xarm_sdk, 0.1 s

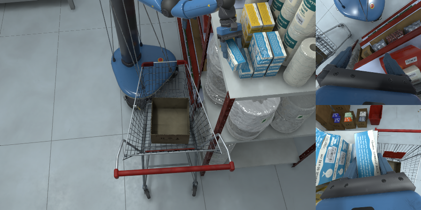R 822 -240 1379, 53 -34 -78, -53 -85 0, 53. L 337 150 910, 0 0 -100, 0 100 0, 94. Camera 1123 -1065 2484, -31 34 -89, 77 64 -2
right.set_servo_cartesian([822.5, -239.6, 1378.8, 179.8, -39.0, -32.2])
right.set_gripper_position(477)
left.set_servo_cartesian([337.4, 149.6, 910.4, 179.9, 0.0, 180.0])
left.set_gripper_position(850)

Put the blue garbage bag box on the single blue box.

right.set_servo_cartesian([844.4, -215.5, 1371.3, 179.8, -39.2, -32.1])
right.set_gripper_position(435)
left.set_servo_cartesian([337.4, 150.1, 910.3, 180.0, 0.0, 180.0])
